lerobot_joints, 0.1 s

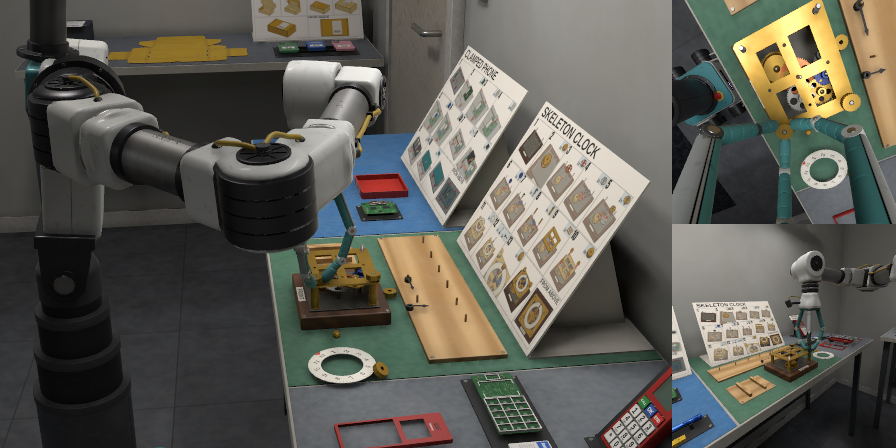R joints 96 60 -85 127 -87 94 -53, 382 -182 79, 0 0 -100, 51 -86 0, 17, tips 0 -14 199, 14 7 199, -12 8 199. Torso joints 260. Camera 179 -1413 683, 17 91 -38, 98 -19 -1
{"j1.pos": 96.4, "j2.pos": 60.1, "j3.pos": -85.0, "j4.pos": 127.5, "j5.pos": -87.4, "j6.pos": 93.9, "j7.pos": -53.3, "grip.pos": 10, "thumb_x.pos": 0.0, "thumb_y.pos": -14.2, "thumb_z.pos": 199.5, "index_x.pos": 13.9, "index_y.pos": 6.9, "index_z.pos": 199.1, "middle_x.pos": -12.1, "middle_y.pos": 8.3, "middle_z.pos": 199.4, "t1.pos": 260.3}

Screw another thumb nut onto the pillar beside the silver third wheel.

{"j1.pos": 96.9, "j2.pos": 60.1, "j3.pos": -85.4, "j4.pos": 127.4, "j5.pos": -87.3, "j6.pos": 93.7, "j7.pos": -14.9, "grip.pos": 1, "thumb_x.pos": 0.0, "thumb_y.pos": -6.2, "thumb_z.pos": 197.1, "index_x.pos": 4.5, "index_y.pos": 3.4, "index_z.pos": 196.0, "middle_x.pos": -3.2, "middle_y.pos": 1.2, "middle_z.pos": 195.5, "t1.pos": 260.1}
